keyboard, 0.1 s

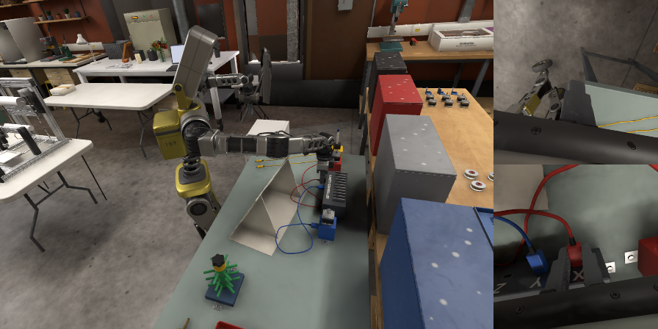R 275 796 969, 1 100 -2, 32 1 95, 17. L -44 656 1483, 1 100 1, 94 0 -34, 0. Base. Camera 1719, -6 57 82, 99 10 0

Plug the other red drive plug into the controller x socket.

R> a2 w1 x17
